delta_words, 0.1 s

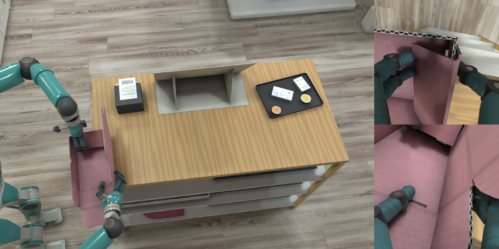R -298 1351 467, -21 38 90, 83 -42 37, 59, tips 0 -39 145, 12 38 147, -12 38 147. L -432 1341 636, 0 99 -12, -22 11 97, 51, tips 0 30 146, 12 -37 145, -12 -38 145. Base. Camera 2203, 1 88 47, 100 -1 0

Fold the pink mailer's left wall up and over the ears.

R left 1 down 10 tipright 3 open 6t500491500i500495500m500500500 L left 1 up 3 away 7 tipnear 14 tipright 3 open 1t500501500i500500500m500500500 B500500500
